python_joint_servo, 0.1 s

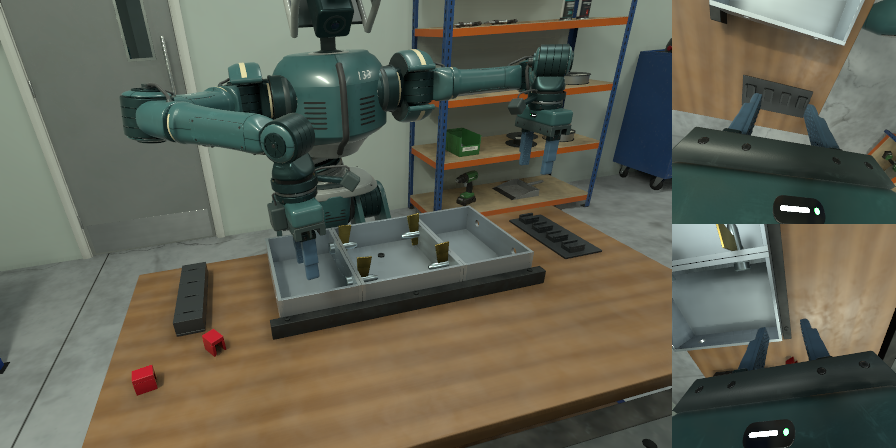R joints 98 36 -99 85 -81 85 -47, 524 -176 136, 0 5 -100, 100 10 1, 45. L joints 94 80 -80 116 -83 101 -52, 372 365 188, 1 -1 -100, -100 0 -1, 60. Torso joints 349. Base. Camera 1100 -258 489, -87 20 -44, 25 97 -5
right.servo_j([1.719, 0.630, -1.729, 1.486, -1.416, 1.476, -0.827])
right.gripper.move(0.045)
left.servo_j([1.634, 1.390, -1.398, 2.031, -1.453, 1.763, -0.915])
left.gripper.move(0.060)
torso.move(0.349)
base.move(0.000, 0.000, 0.000)

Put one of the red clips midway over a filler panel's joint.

right.servo_j([1.716, 0.708, -1.731, 1.437, -1.431, 1.502, -0.970])
left.servo_j([1.634, 1.389, -1.398, 2.031, -1.453, 1.764, -0.914])
